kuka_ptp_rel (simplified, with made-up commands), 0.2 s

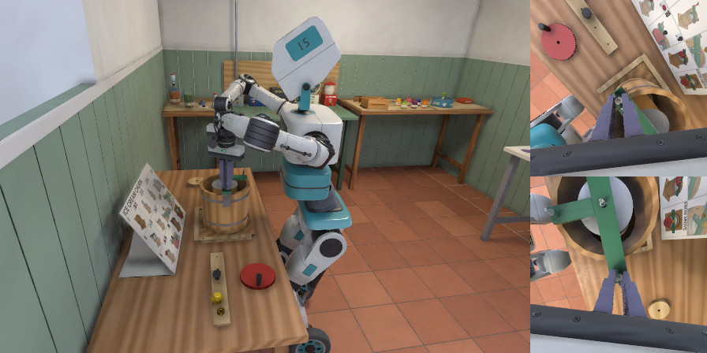R joints 118 30 -106 109 -68 81 -3, 400 -100 254, 0 0 -100, 97 -24 0, 14. L joints 122 40 -109 118 112 -81 139, 373 150 254, 0 0 -100, 92 -40 0, 14. Torso joints 321. Base. Camera 323 1286 823, -8 -90 -42, -100 7 4

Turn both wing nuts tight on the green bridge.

R: PTP_REL {A1 2.00, A2 -0.46, A3 -2.39, A4 0.00, A5 1.40, A6 -1.69, A7 14.62}
R: GRIP(0.4)
L: PTP_REL {A1 -1.82, A2 0.33, A3 2.08, A4 -0.12, A5 -0.85, A6 -1.44, A7 -14.94}
L: GRIP(0.0)
